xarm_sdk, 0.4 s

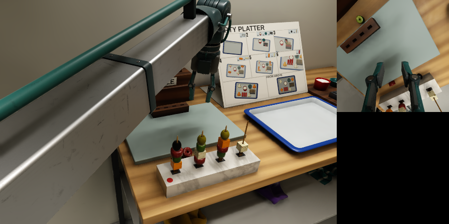R 612 -682 124, 8 0 -100, -57 -82 -4, 36. Base. Camera 70 -347 442, 79 -34 -52, -38 -92 3
arm.set_servo_cartesian([611.5, -681.7, 124.3, -177.7, -3.7, -34.6])
arm.set_gripper_position(316)
base.move(0.0, 0.0, 0.0)

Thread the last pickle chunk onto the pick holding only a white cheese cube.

arm.set_servo_cartesian([707.8, -666.9, 89.6, -178.8, -6.5, -13.7])
base.move(-0.2, 0.0, 0.0)
